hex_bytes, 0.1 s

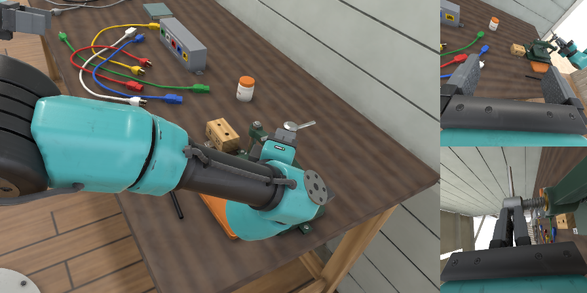R 176 433 510, 35 0 94, 1 100 -1, 7. L -341 349 725, 96 18 21, 26 -31 -91, 94. Camera 614, 8 67 73, 99 -11 0

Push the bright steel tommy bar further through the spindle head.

8057FF7FE8008117FEBF7800800800800800800000
